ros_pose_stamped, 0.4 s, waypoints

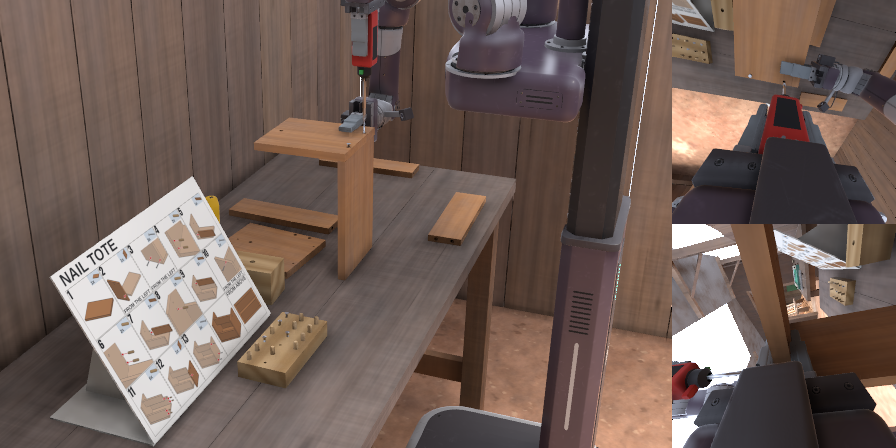R 362 57 1028, 2 100 1, -1 1 -100, 20. L 327 53 1215, 0 0 -100, -1 -100 0, 46. Base. Camera -262 1746 1663, 32 -85 -42, -93 -36 0
right_pose: {position: {x: 0.3615, y: 0.0565, z: 1.0278}, orientation: {x: -0.705, y: 0.008, z: -0.003, w: 0.709}}
right_gripper: {position: 0.0203}
left_pose: {position: {x: 0.3266, y: 0.0526, z: 1.2152}, orientation: {x: 1.000, y: -0.005, z: -0.002, w: 0.001}}
left_gripper: {position: 0.0461}
base: {forward: 0.0000, left: 0.0000, turn_left: 0.000}

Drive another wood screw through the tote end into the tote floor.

right_pose: {position: {x: 0.3618, y: 0.0557, z: 1.0277}, orientation: {x: -0.702, y: 0.003, z: -0.007, w: 0.712}}
right_gripper: {position: 0.0000}
left_pose: {position: {x: 0.3258, y: 0.0524, z: 1.2081}, orientation: {x: 1.000, y: -0.005, z: -0.002, w: 0.001}}
left_gripper: {position: 0.0361}
base: {forward: 0.0000, left: -0.0001, turn_left: 0.000}
